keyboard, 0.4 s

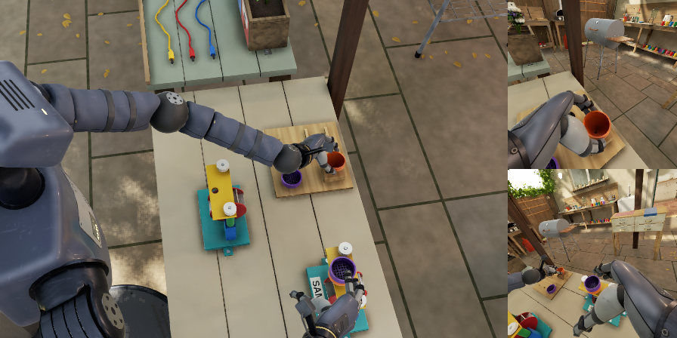R 164 1100 393, -25 64 72, 94 0 33, 96, tips 15 -12 123, 21 106 124, 4 106 125, -13 107 122, -28 104 102. L 248 1329 836, 60 80 -6, -10 0 -100, 54, tips 15 -12 124, 24 -81 126, 6 -80 125, -10 -40 66, -22 -39 60. Base. Camera 1403, 2 86 52, 100 -2 0

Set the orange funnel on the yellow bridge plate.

L> x17 thumb 1 -14 -2 index -1 5 -1 middle 0 4 -2 ring 0 0 -3 little 1 0 -2
